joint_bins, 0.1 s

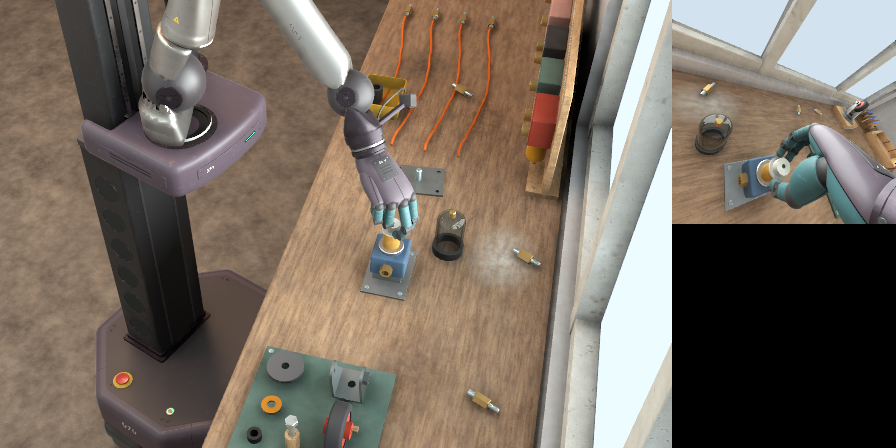R joints -33 19 -30 116 -23 16 48, 527 16 126, -2 0 -100, 94 -35 -1, 32, tips 15 23 124, 24 70 125, 6 70 125, -10 40 66, -22 40 59. Torso joints 682. Base. Camera 1037 -911 1179, -39 58 -71, 82 57 1

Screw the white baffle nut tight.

154 127 152 128 147 125 91 83 128 128 128 128 128 128 128 128 128 128 128 128 128 128 128 128 128 128 128
